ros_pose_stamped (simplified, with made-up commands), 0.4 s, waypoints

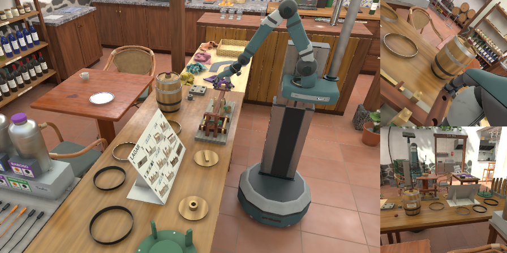R 67 -477 216, 1 -1 -100, -4 -100 1, 84, tips 15 -3 124, 21 96 127, 4 95 125. Base. Camera 1692 -230 1049, -79 -22 -57, -28 96 0
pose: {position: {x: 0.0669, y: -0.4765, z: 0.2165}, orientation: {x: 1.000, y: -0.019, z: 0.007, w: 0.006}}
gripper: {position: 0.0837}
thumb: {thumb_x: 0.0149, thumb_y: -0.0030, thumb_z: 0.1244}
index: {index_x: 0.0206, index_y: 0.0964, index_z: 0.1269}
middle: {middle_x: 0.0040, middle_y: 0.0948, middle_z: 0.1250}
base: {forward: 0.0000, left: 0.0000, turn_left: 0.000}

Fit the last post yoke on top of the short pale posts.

pose: {position: {x: 0.1035, y: -0.4854, z: 0.1926}, orientation: {x: 1.000, y: 0.011, z: 0.013, w: 0.009}}
gripper: {position: 0.0688}
thumb: {thumb_x: 0.0152, thumb_y: 0.0169, thumb_z: 0.1255}
index: {index_x: 0.0205, index_y: 0.0909, index_z: 0.1275}
middle: {middle_x: 0.0041, middle_y: 0.0865, middle_z: 0.1248}
